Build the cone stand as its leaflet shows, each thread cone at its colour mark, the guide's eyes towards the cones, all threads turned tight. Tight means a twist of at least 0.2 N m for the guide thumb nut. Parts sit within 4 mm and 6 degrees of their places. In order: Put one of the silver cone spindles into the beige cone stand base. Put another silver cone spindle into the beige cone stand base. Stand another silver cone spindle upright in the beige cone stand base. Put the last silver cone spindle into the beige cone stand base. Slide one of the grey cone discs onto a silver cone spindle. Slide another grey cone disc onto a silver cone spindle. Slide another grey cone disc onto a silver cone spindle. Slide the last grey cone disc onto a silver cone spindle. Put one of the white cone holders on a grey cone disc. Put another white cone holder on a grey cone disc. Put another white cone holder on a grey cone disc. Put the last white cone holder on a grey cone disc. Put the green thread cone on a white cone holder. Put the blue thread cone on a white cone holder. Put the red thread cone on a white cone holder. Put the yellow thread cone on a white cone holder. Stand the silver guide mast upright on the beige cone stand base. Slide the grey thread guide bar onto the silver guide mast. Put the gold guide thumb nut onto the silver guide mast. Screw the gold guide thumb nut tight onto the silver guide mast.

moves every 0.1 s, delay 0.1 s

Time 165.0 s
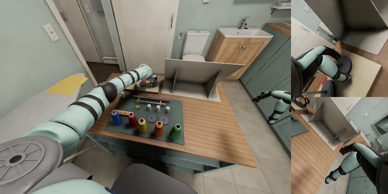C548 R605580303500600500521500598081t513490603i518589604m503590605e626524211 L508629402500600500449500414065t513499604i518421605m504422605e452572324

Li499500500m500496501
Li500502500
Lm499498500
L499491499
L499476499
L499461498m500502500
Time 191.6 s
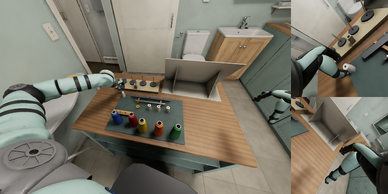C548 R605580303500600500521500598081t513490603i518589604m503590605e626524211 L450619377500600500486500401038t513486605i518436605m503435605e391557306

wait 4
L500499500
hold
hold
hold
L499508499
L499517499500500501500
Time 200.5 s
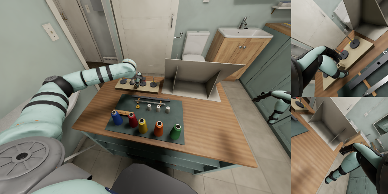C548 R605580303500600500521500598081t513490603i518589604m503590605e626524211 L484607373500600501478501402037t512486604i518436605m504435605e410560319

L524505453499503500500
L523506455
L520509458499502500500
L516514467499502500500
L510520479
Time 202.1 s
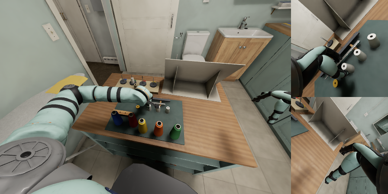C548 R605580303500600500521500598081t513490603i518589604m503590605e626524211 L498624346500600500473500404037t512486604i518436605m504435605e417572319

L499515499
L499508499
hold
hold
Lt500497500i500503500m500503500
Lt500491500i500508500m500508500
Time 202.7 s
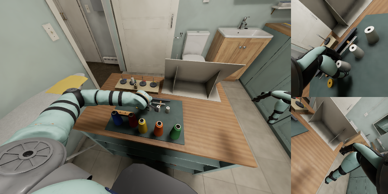C548 R605580303500600500521500598081t513490603i518589604m503590605e626524211 L498629346500600500473500404036t513485604i518436605m504436605e417575319

Lt500498500i500502500m500501500
Lt501494499i500503499m500501499
Lt500497500i500504500m500504500
Lm500504500
Lt500497500i500504500m500504500
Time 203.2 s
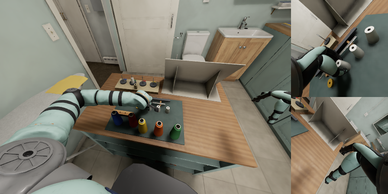C548 R605580303500600500521500598081t513490603i518589604m503590605e626524211 L498629346500600500473500404022t513478604i518443605m504443605e417575319

Lt500501500i500501500m500499500
Lt500496499i500502499m500501500
Lt500495499i500503499
Lt500496500i500502500m500501500
Li500503500m500501500
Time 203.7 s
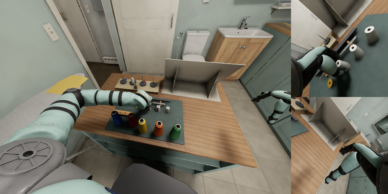C548 R605580303500600500521500598081t513490603i518589604m503590605e626524211 L498629346500600500473500404020t513477604i518444605m504444605e417575319

Lt501496499i500504499
Lt501495499i500505499m500502500
Lt501494499
L500496500t501492498i500506499m500503499
L500483502e501489504
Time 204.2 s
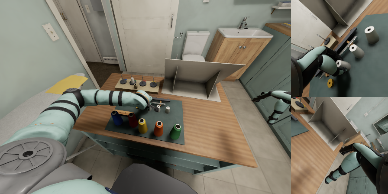C548 R605580303500600500521500598081t513490603i518589604m503590605e626524211 L498628346500600500473500404019t513477604i518445605m504445605e417574319

L500470507t501492498e500480507
L503465520500502500500t501492498i499506498
L506467535500503500500
L507471543500503500500t501491498m500503499
L507475546500503500500i499507498
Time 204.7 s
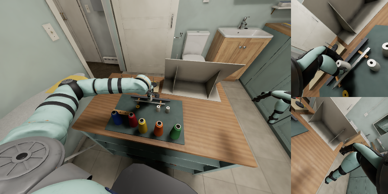C548 R605580303500600500521500598081t513490603i518589604m503590605e626524211 L501612360500600499469499405019t513476604i518445605m504445605e420564323

L508475548501503500500t501489497
L508476548501503500500i500508498m500503499
L507476548501503499500
L507477547501503499500
L507480545501503500500
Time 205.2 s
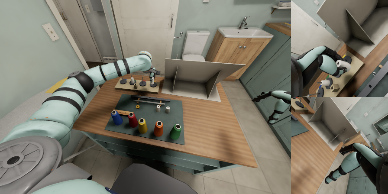C548 R605580303500600500521500598081t513490603i518589604m503590605e626524211 L505599387500600499464499407018t513476604i518445605m503445605e433558327

L506487541502503500500
L504501529502502500500
L502514516
L500515507
L499511501
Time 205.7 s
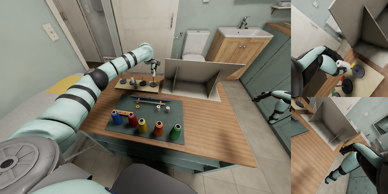C548 R605580303500600500521500598081t513490603i518589604m503590605e626524211 L508601402500600499461499408018t513476604i518445605m503445605e446559327

hold
L499501498
hold
hold
L499499499
hold
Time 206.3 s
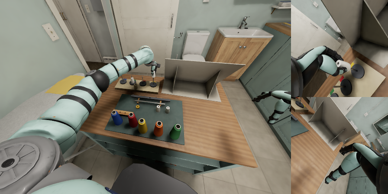C548 R605580303500600500521500598081t513490603i518589604m503590605e626524211 L508603402500600500461500408018t513476604i518445605m503445605e446560327

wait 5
L498498498
hold
hold
hold
L500501499
L500503498
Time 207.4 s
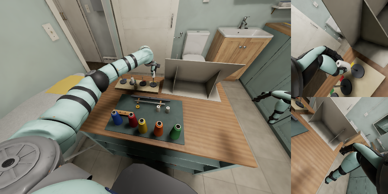C548 R605580303500600500521500598081t513490603i518589604m503590605e626524211 L508603402500600500461500408018t513476604i518445605m503445605e446560327

L499506498
L499509499
L499519499
L499528499t502489497i499508498
L498530499
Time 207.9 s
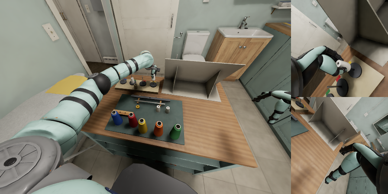C548 R605580303500600500521500598081t513490603i518589604m503590605e626524211 L508613402500600500461500408018t513476604i518445605m503445605e447564326

L499527499
L499518499
L499508498
L498502498
hold
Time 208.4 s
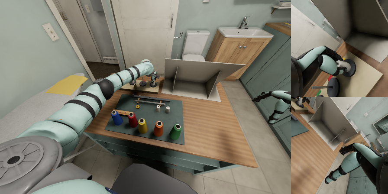C548 R605580303500600500521500598081t513490603i518589604m503590605e626524211 L508622402500600500461500408017t513475604i518446605m503445605e449569325

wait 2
Lt501491498i499506498
Lt500496499i500502499m500501499
Lt500501500i500499500m500499500
Lt500501500
L499499499t500502500i500498500m500498500
Lt500502500i500498500m500497500
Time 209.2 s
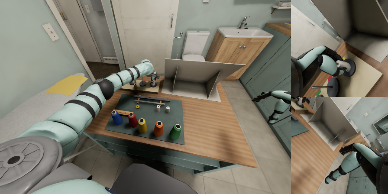C548 R605580303500600500521500598081t513490603i518589604m503590605e626524211 L508622402500600500461500408021t513478604i518444605m503444605e449569325

Lt500504500i500495500m500495500
Lt500507500i500492500m500493500
Lt500507500
hold
hold
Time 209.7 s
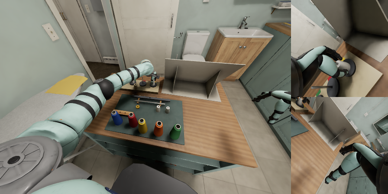C548 R605580303500600500521500598081t513490603i518589604m503590605e626524211 L508622402500600500461500408036t513485604i518436605m503436605e449569325

hold
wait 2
L499497499
L499487499
L499473498e496486504
L499462493
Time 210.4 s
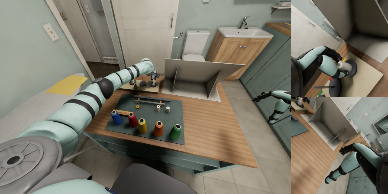C548 R605580303500600500521500598081t513490603i518589604m503590605e626524211 L508616402500600500461500408037t513486604i518436605m503436605e447566326

L500458485
L502470471
L503488457
L503500450499501500500
L503504449
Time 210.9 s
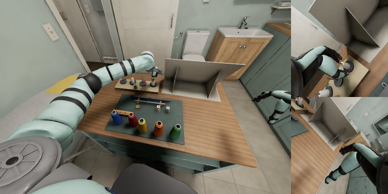C548 R605580303500600500521500598081t513490603i518589604m503590605e626524211 L509605384500600501461501408038t513486604i518436605m503436605e434562326

L504505449
L504506448
L504506448e492502498
L504505449e497501499
L503508452
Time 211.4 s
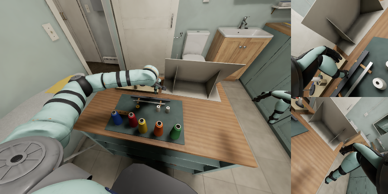C548 R605580303500600500521500598081t513490603i518589604m503590605e626524211 L512608356500600501460501408038t513486604i518436605m503436605e427564325

L503512457
L502517469
L501521483
L501518492
L500511497
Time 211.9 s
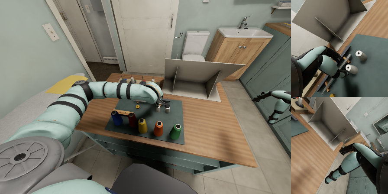C548 R605580303500600500521500598081t513490603i518589604m503590605e626524211 L513618343500600500460500408038t513486604i518436605m503436605e428570324

L499505498
L499501498
L499499499
hold
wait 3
L499508500
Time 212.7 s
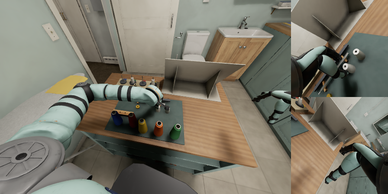C548 R605580303500600500521500598081t513490603i518589604m503590605e626524211 L513620342500600500460500408038t513486604i518436605m503436605e428571323

L500518500500500499500
L500519500
L499514500
L499507499
L499502499
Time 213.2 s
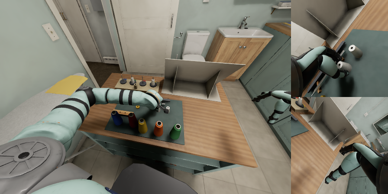C548 R605580303500600500521500598081t513490603i518589604m503590605e626524211 L513628343500600500460500408038t513486604i518436605m503436605e429576321

L499499499
Lt500497500i500503500m500502500
Lt500491500i500508500m500508500
Lt500497500i500504500m500503500
Lt500495499i500503499m500501500
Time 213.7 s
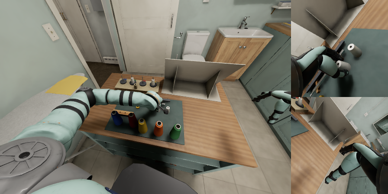C548 R605580303500600500521500598081t513490603i518589604m503590605e626524211 L513628343501600500460500408028t513481604i518440605m503440605e429576321

Lt500499500i500502500m500502500
Lt500497500i500504500m500504500
Lm500504500
Lt500497500i500504500m500504500
Lt499500500i500501500m500499500
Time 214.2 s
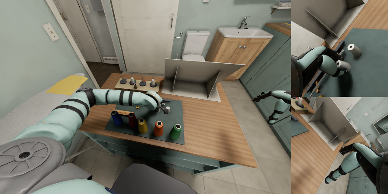C548 R605580303500600500521500598081t513490603i518589604m503590605e626524211 L513628343501600500460500408022t513478604i518444605m503444605e429576321

Lt500496499i500502499m500500499
Lt500492498i500505498m500501499
Lt501490497i500506498m500503499
Lt501491498m500502500
Li499506499m500502500
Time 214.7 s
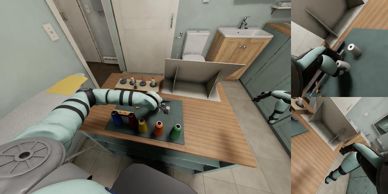C548 R605580303500600500521500598081t513490603i518589604m503590605e626524211 L513628343501600500460500408019t513476604i518445605m503444604e429576321

hold
Li499507498m500503499
Lt502491498i500508498
hold
hold
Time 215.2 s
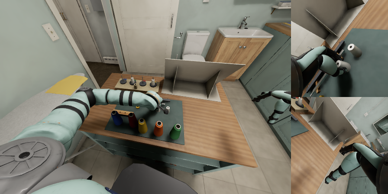C548 R605580303500600500521500598081t513490603i518589604m503590605e626524211 L513628343501600500460500408018t513477604i518445605m503445604e429576321

hold
L499499500
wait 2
L498484502
L496469507
L490466520500499500500
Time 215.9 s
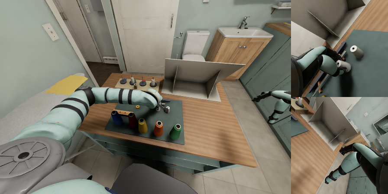C548 R605580303500600500521500598081t513490603i518589604m503590605e626524211 L512622345501600500460500408018t513477604i518446605m503445604e427572323

L485469533500498500500
L482473542500497500500
L481478545500497500500
L480480546501497500500
L480480546501497500500
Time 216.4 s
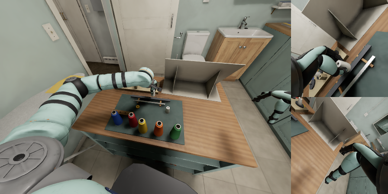C548 R605580303500600500521500598081t513490603i518589604m503590605e626524211 L503609367500600500465500406018t513477604i518446605m503445604e423563324

L480480545501497500500
L480480545501497500500
L480480545500497500500
L481480544500497500500
L482484543501497500500
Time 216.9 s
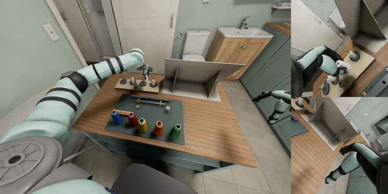C548 R605580303500600500521500598081t513490603i518589604m503590605e626524211 L492598393500600499470499405018t513477604i518446605m503445604e426557325

L483490539
L488504527502498501500
L493516514
L497515505501499500500
L499510500
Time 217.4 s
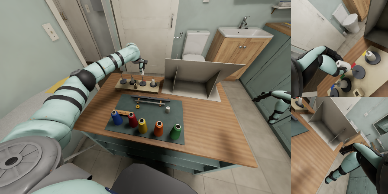C548 R605580303500600500521500598081t513490603i518589604m503590605e626524211 L487601406500600500473500404018t513477604i518446605m503445604e433559326

L499505498
hold
hold
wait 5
L500498498
hold
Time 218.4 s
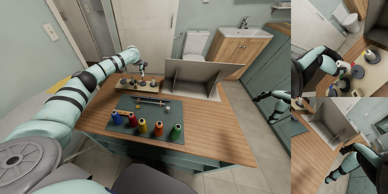C548 R605580303500600500521500598081t513490603i518589604m503590605e626524211 L487603406500600500473500404018t513477604i518446605m503445604e432559326

hold
L499501499
L499503499
L499505499
L499509499e503502500
L499519499
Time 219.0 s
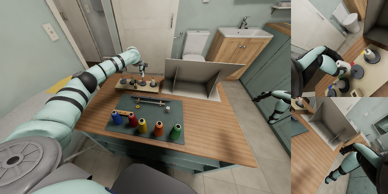C548 R605580303500600500521500598081t513490603i518589604m503590605e626524211 L487605406500600500473500404018t513477604i518446605m503445604e433560326

L499527499
L499530498
L499528498
L499519498
L499508499
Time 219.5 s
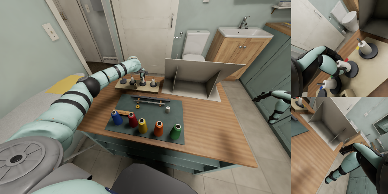C548 R605580303500600500521500598081t513490603i518589604m503590605e626524211 L487620406500600500473500404018t513477604i518446605m503445604e435567325

L499502499
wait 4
Lt500493499i499505499
Lt500498500i500502500m500501500
Lt500501500i500499500m500499500
Li500499500m500498500
Lt500502500i500498500m500498500
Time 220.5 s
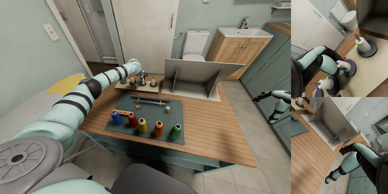C548 R605580303500600500521500598081t513490603i518589604m503590605e626524211 L486622407500600500473500404021t513478604i518444605m503444604e435568325

Lt500502500i500498500m500497500
Lt500506500i500494500m500494500
Lt500506500i500493500m500493501
Lt500505500i500494500
hold
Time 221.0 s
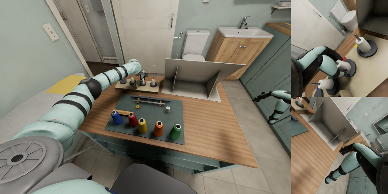C548 R605580303500600500521500598081t513490603i518589604m503590605e626524211 L486622406500600500473500404035t513484604i518437606m503437605e435568325

hold
Lt500501500
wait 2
L500496498
L500483498
L500468498
L504460491
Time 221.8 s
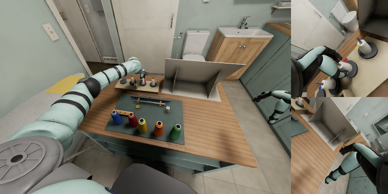C548 R605580303500600500521500598081t513490603i518589604m503590605e626524211 L487615406500600500473500404037t513486604i518436606m503436605e433565326

L510459481
L517474468e489487500
L525492458
L527502454
L528504453
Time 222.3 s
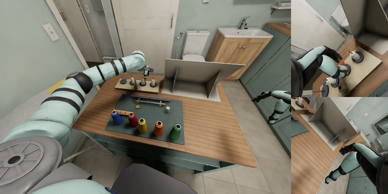C548 R605580303500600500521500598081t513490603i518589604m503590605e626524211 L498605389500600501473501404037t513486604i518436606m503436605e428560326

L528504452
L528504452
L528504452
L528504453
L529504453
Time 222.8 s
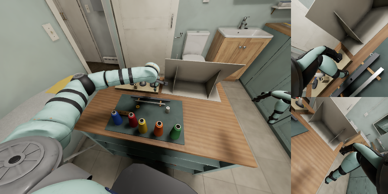C548 R605580303500600500521500598081t513490603i518589604m503590605e626524211 L513608363500600501473501404037t513486604i518436606m503436605e433563326

L528504453
L526506455
L523510460
L516516472e519509498
L508521485
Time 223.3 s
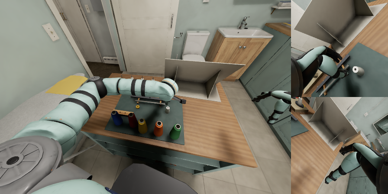C548 R605580303500600500521500598081t513490603i518589604m503590605e626524211 L527614341500600501473501404037t513486604i518436606m503436605e445567326

L503518493
L499511497
L498504499
L499500499
hold
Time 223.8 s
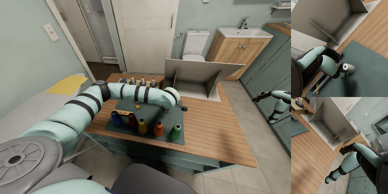C548 R605580303500600500521500598081t513490603i518589604m503590605e626524211 L528620340500600500473500404037t513486604i518436606m503436605e447571325

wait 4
L498499500
hold
hold
hold
L499508500
L498517500
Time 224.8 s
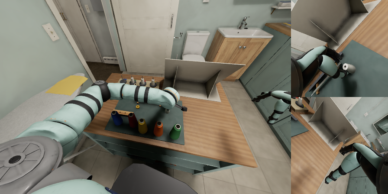C548 R605580303500600500521500598081t513490603i518589604m503590605e626524211 L528620340500600500473500404037t513486604i518436606m503436605e446572325

L498518500
L499514499
L499508499
hold
hold
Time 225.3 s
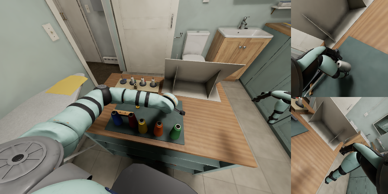C548 R605580303500600500521500598081t513490603i518589604m503590605e626524211 L528629340500600500473500404037t513486604i518436606m503436605e447576323

Lt500497500i500503500m500503500
Lt500491500i500509500m500505500
Lt500490500i500506500m500505500
Lt500496500i500506500m500505500
Lt500496500i500505500m500505500
